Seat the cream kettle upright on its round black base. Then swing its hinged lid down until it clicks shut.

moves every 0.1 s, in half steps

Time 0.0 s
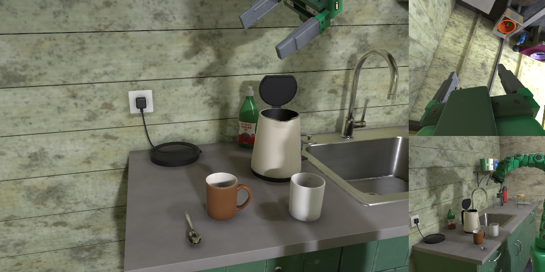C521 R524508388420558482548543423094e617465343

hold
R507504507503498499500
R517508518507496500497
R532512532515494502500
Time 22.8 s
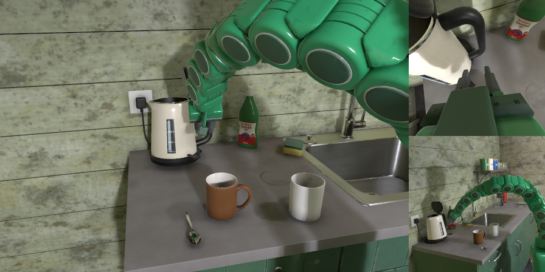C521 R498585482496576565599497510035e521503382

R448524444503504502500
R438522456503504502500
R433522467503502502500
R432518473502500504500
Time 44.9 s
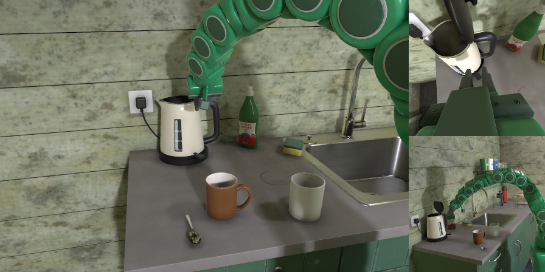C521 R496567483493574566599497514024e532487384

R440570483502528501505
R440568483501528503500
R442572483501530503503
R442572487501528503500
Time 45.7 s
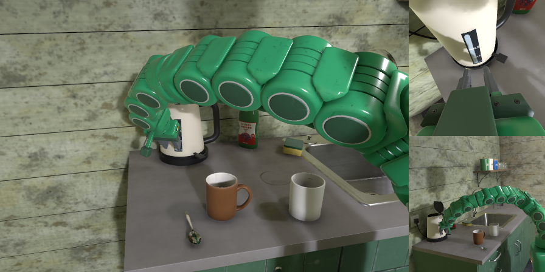C521 R473598480519573565596499473032e502521386

R481546533502514501503
R486534529502512501500
R492522521502508501500
R497512512
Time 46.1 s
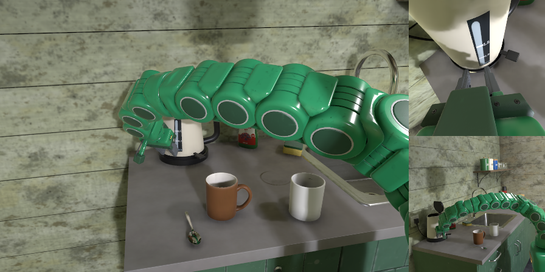C521 R470605486524573564594500466035e501532397

R500502504
hold
hold
hold
R501500503
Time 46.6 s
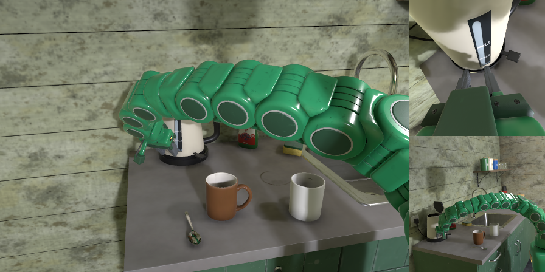C521 R470605486523573565594500466035e501533398

R503500507
R504500509
R504500509
R504500509
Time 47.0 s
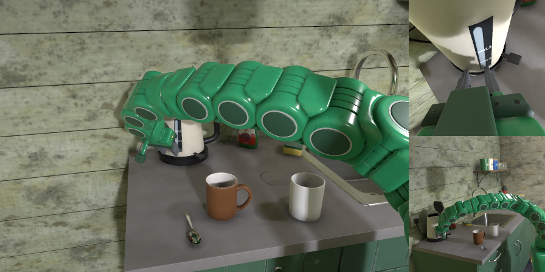C521 R471605488523573565594500466035e501533399

R504500509
R505500510
R508502514
R506502513500500500500
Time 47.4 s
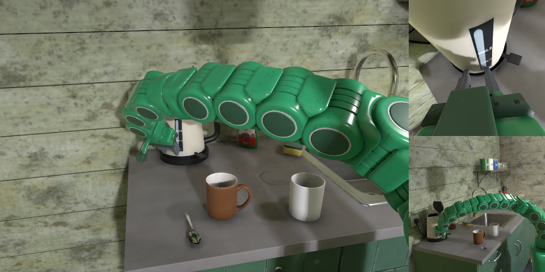C521 R471605489524573564594500466035e502534401

R506502513
R505502515
R506502513
R505502510
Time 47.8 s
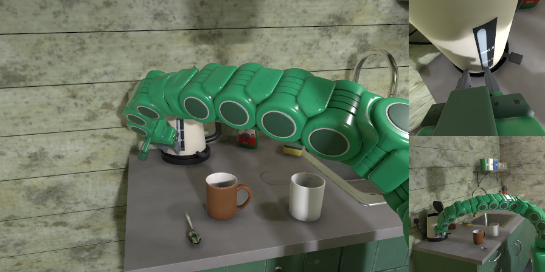C521 R472605491524573564594500465035e502534403

hold
hold
hold
R505502503
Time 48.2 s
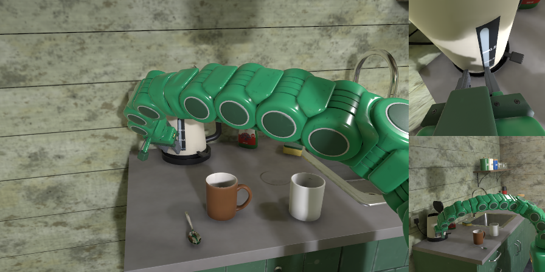C521 R472605491524573564594500465035e503534403

R508502503
R508502503
R506502502
hold
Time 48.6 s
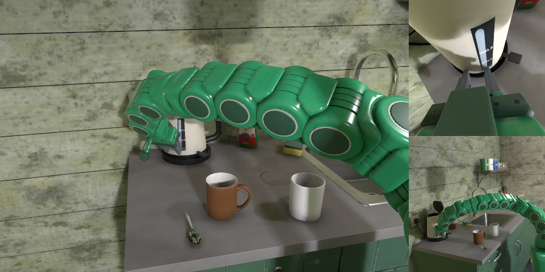C521 R473605491524573564594500466035e503533402

hold
R499492494500498500500
R495480482500496500497
R489466469498492499500
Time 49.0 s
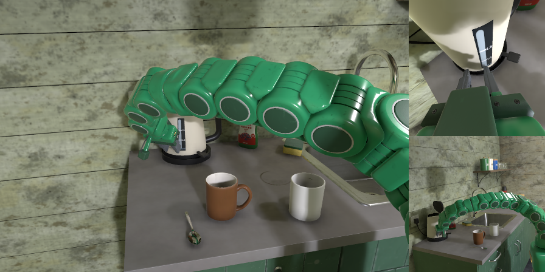C521 R472602488522573565595500468032e503531400

R487456461498490499497
R496448465498486499500
R506440471497480501496
R528434485497476501500
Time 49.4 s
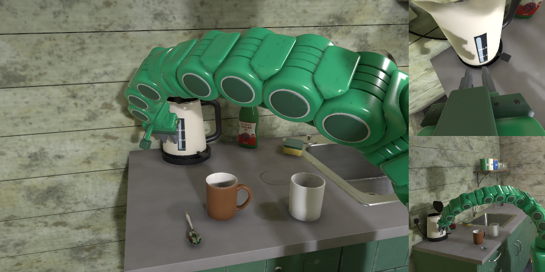C521 R472590481513574566598499481025e503519388

R546432503498470499495
R559434511497468498500
R564432514496466500496
R566434515496466500500
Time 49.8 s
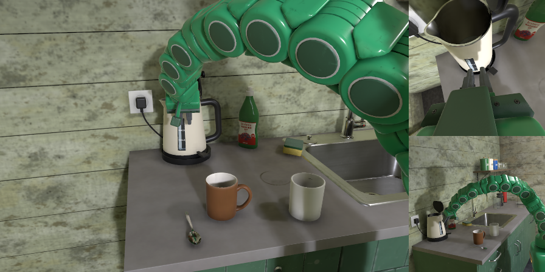C521 R486575485497576566600499506016e516500385

R564432514498466499495
R566434515498466499500
R566434515498466499500
R565434517498466499500
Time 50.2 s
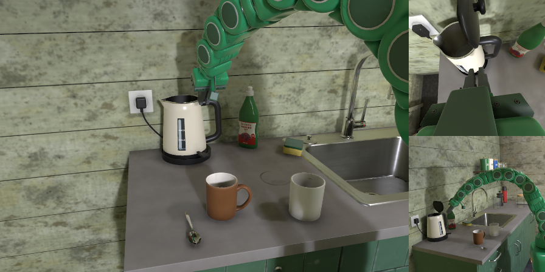C521 R500560488480576561595499532011e540485390

R563434521497466498496
R554440531497466498500
R542446546498468499495
R527458559498474499500
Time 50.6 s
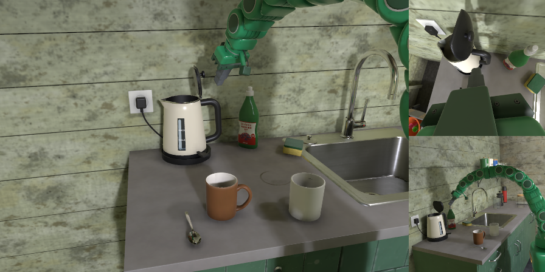C521 R511547497466578553584500554000e564481400

R510472570498480499500
R498482570500484500500
R491488563500488500500
R489488552501490498500
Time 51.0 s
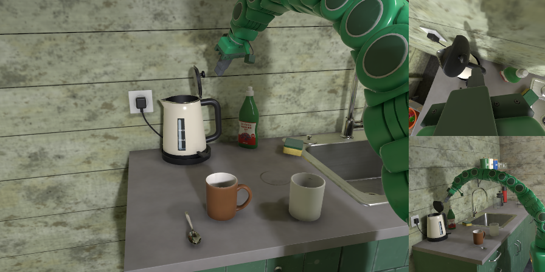C521 R510543511460579547577500564000e563489414

R489494540501492498500
R492494524
R495500508
hold
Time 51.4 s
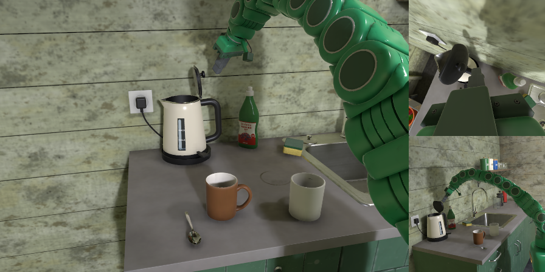C521 R509542515459579546575500566000e559494420

hold
hold
R488502497
R476504497
R468502494
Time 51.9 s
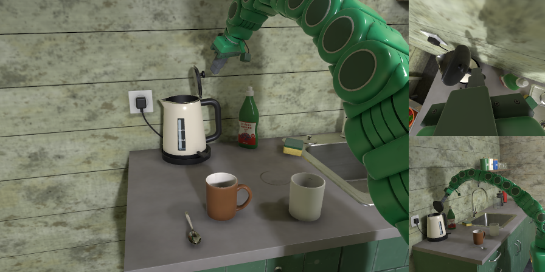C521 R506543515459579547575500566000e557494419

R463500491
R460496492
R459496493
R452498493
